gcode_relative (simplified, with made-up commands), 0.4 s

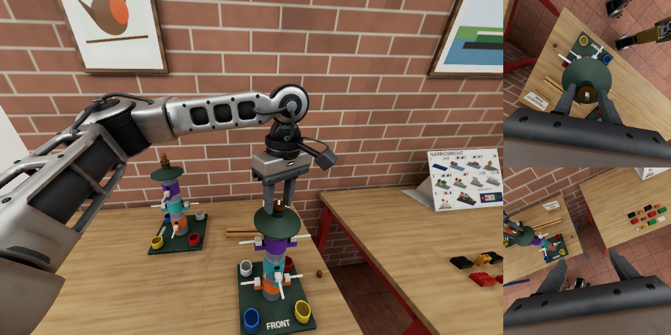R 342 -267 519, 54 20 -82, 35 -94 0, 79. L 426 102 347, 0 0 -100, -81 59 0, 42. Base. Camera 125 36 580, 83 36 -43, 40 -92 0

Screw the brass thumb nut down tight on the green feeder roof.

T2 G91 G1 X0.0 Y0.0 Z0.0 A0.1 B0.0 C48.5 S41.8
